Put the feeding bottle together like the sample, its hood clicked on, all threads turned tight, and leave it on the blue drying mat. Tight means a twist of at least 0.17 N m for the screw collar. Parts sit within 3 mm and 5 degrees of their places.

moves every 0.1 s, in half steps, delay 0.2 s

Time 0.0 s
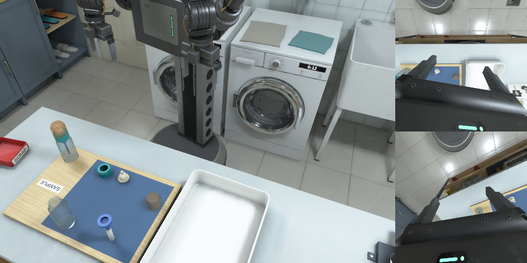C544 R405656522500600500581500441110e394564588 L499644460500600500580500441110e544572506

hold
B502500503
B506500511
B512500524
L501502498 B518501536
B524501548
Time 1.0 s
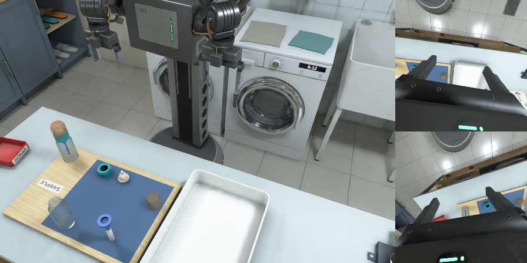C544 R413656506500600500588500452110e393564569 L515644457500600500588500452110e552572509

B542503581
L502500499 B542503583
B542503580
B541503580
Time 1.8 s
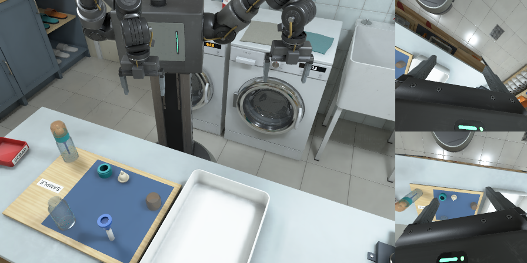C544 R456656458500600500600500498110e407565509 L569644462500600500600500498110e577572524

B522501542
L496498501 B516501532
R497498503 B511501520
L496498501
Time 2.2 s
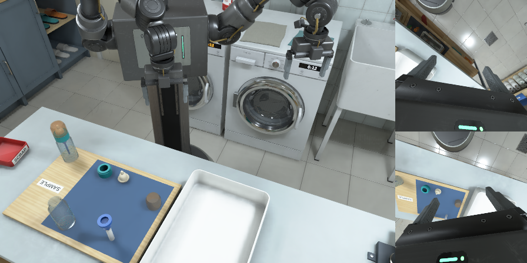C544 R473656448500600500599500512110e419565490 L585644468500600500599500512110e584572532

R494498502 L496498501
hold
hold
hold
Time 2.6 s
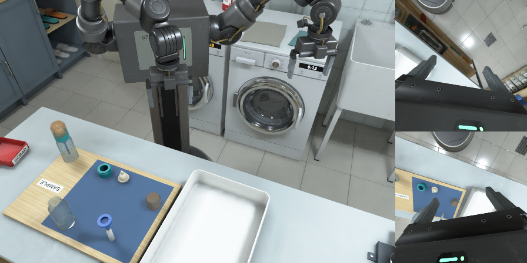C544 R476656447500600500599500515110e422564486 L587644469500600500599500515110e585572533

hold
hold
L501498502
L503496503498502501500
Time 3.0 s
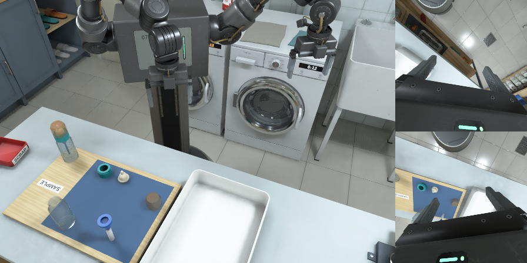C544 R476656447500600500599500515110e421564486 L587644469500600500599500515110e585572533

L508492508496506501500
L516490512496510499500
L521488515494512500500
L524486518492516500500
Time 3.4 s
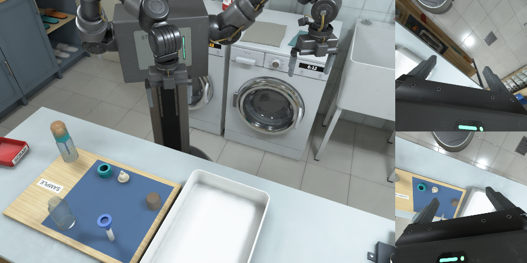C544 R476656447500600500599500515110e421564486 L588643470499600498599501512110e586572535

L527484524490518501500e509500547
L531482529490522501500e508500554
L534482532487526499500e511504557
R498500501 L536484534485528500500e515512562
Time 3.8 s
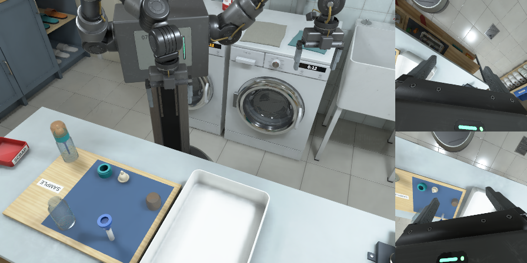C544 R476656447500600500599500515110e421564486 L593640475499600492600501500110e588572542

L539486537483532498500e514516569
L541488543483534498500e517522572
L537492544481538497500e518526574
L537498544480540495500
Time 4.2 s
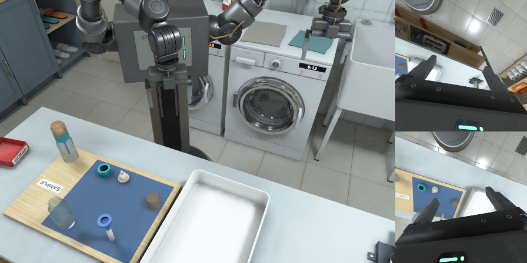C544 R475656447500600500599500515110e421564486 L600637481497598483598500481110e591574556

L534502543478544494500
L531508539476546494500
L528514536475550492500
L523520531472552489500
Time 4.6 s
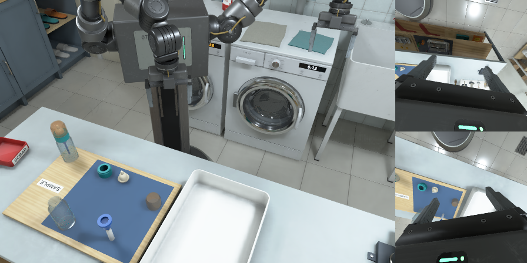C544 R475656447500600500599500515110e421564486 L609637491492594468587491451110e595581571

L517522524472554487500
L513526517469558486500
L509528510468558482500
L502530501465558478500e523578537
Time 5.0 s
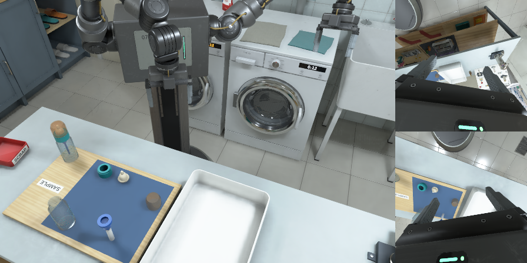C544 R476656447500600500599500515110e421564486 L613641497483587454561473426110e600594585

L496530493463560477500e526584526
L490530486462562473500e527584516
L484526479461560471500e524578506
R500500500 L478522473458560468500e521572501
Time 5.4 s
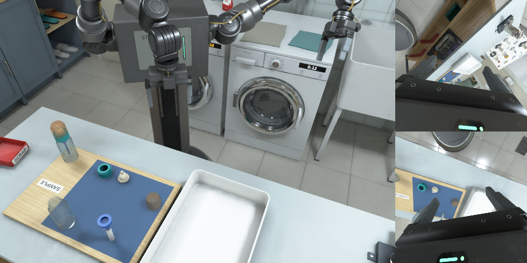C544 R476656447500600500599500515110e421564486 L613647497473577442521446419110e605610593

L474516466456560466500e520568490
L471510460455558464500e521566480
L468506457455556464500e522562473
L463502456457554462500e521552470
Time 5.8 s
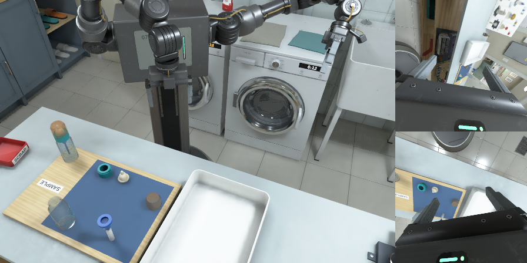C544 R476656447500600500599500515110e421564486 L609652491462565434474424441110e610626593

L461496457456552460500e520546468
L461490457454550461500e517540464
L460486459456546460500e514534461
L460482461459542461500e516526460
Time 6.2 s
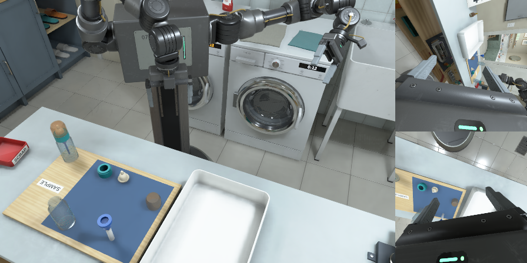C544 R476656447500600500599500515110e421564486 L601652481452555431437424483110e614637587

L461480463459540463500e510518462
L464480466462538465500e509510464
L465478470462534465500e508508469
L466478474464532468500e510506468
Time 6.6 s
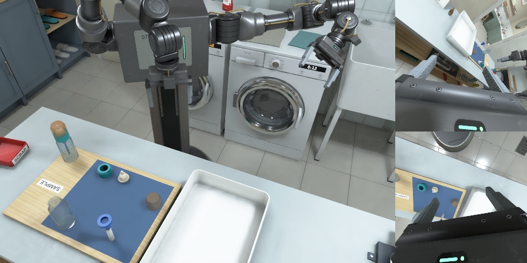C544 R476656447500600500599500515110e421564486 L594648473445548431420445526110e617643579

L469478477467528471500e507502473
L472480481472524472500e508498475
L477482483475520476500e504498478
L480484487478518479500e505498482
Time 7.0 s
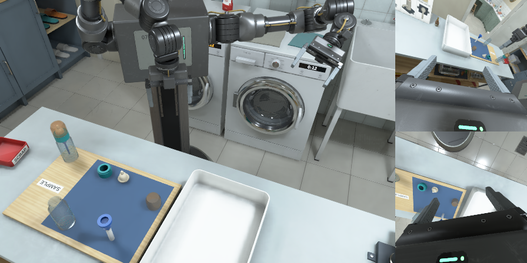C544 R476656447500600500599500515110e421564486 L588644469441544432419470551110e619644572

L483486490481514482500e500500485
L485488492486512487500
L490490494491508490500
L493496496494506493500
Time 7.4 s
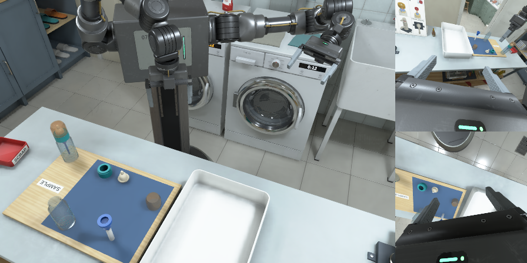C544 R476656447500600500599500515110e421564486 L583641466439543433424495565110e619643568

L495498497
hold
hold
R498500499500502500460 L498500499500500500472
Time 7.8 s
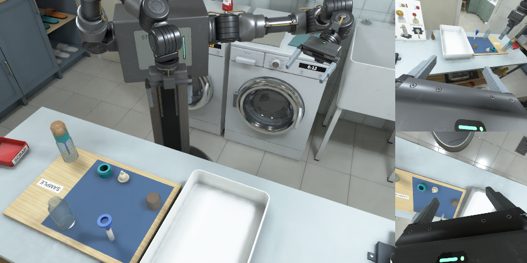C544 R476656447500600500599500515110e421564486 L582640465438542434427500568110e620643566

R487502489500510500460 L478504494
R471504479500520500460 L452510484499500502500
R450506462500538500460 L417516470497500503500
R432510448500558500468e449514458 L390522461495500503500
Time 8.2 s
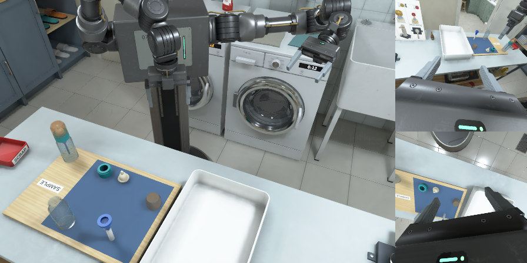C544 R474656446500600500599500510099e421564485 L579640464438542434427500568085e620642566

R419514437500578500500e431528438 L376526455493500506500
R415516432500590500500e425538431 L373530453493500506500
R417516431500594500500e428544434 L374532455493500506500
R418516435500594500500e435546443 L377534459493500506500
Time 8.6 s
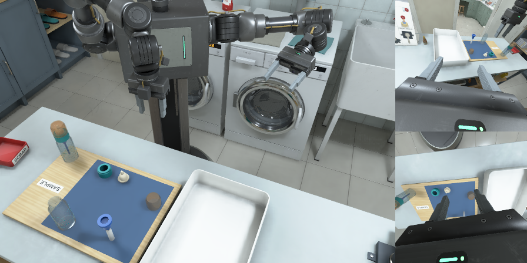C544 R462658436500600500596500473060e411567477 L560644457437539433427500568082e620641561

R418516435500596500500e442542455 L379536460494500508500
R418516435500596500500e447548456 L377540459494500508500
R416518434501596502500e452546459 L376544457493500506500
R416522434501596502500 L378548456493500506500
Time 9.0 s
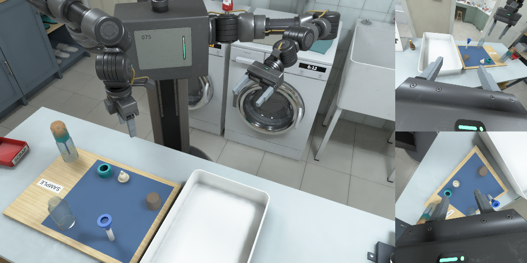C544 R443662421501600500550500413060e397577465 L531652447435532431427500568082e620636543

R418524433499596502500 L380552456491500506500e451520356
R419526437498596501500 L383556459491500506500
R421524436498596501500e478536479 L388562462493498506500
R419528437500596500500 L393570463493498506500
